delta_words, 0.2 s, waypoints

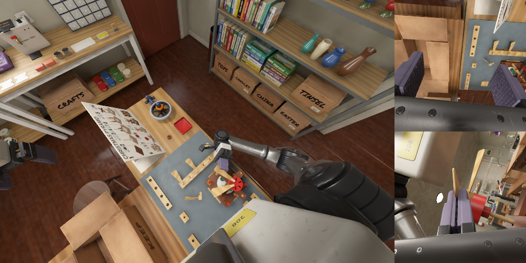R 113 587 68, -7 -41 -91, -29 88 -38, 1. L -416 332 37, 0 100 0, 82 0 57, 94. Base. Head -35 68. Camera 833, 0 93 38, 100 0 0

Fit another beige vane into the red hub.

R left 13 near 12 tipaway 1 ccw 14 close 1 L right 0 tipaway 0 B500500500
